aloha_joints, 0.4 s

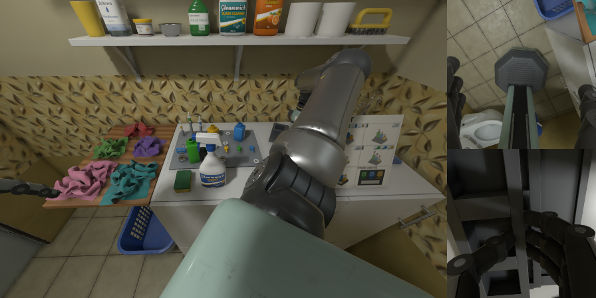R joints 23 115 -80 59 -49 46 -42, 88 -863 900, 1 0 -100, -12 99 0, 8, tips 0 -15 144, 23 10 146, 0 10 147, -23 10 147. L joints 143 10 -117 96 -69 50 -98, 485 27 1132, 0 0 -100, 0 -100 0, 126, tips 0 76 145, 23 -74 147, 0 -74 147, -23 -74 147. Torso joints 673. Base. Head -61 42. Camera 94 -80 1405, 36 -64 -68, -87 -49 0
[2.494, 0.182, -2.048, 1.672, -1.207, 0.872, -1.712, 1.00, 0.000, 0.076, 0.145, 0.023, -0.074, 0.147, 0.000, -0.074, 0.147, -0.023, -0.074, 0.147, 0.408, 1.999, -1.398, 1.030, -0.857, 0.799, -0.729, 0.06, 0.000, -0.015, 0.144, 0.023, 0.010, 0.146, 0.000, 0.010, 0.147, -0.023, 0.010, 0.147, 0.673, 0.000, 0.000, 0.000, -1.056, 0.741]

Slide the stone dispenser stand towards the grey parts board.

[2.494, 0.187, -2.047, 1.677, -1.206, 0.869, -1.710, 1.00, 0.000, 0.076, 0.145, 0.023, -0.074, 0.147, 0.000, -0.074, 0.147, -0.023, -0.074, 0.147, 0.441, 2.007, -1.333, 1.062, -0.939, 0.734, -0.563, 0.00, 0.000, 0.009, 0.132, 0.023, -0.003, 0.140, 0.000, -0.003, 0.141, -0.023, -0.004, 0.140, 0.673, 0.000, 0.000, 0.000, -1.056, 0.741]
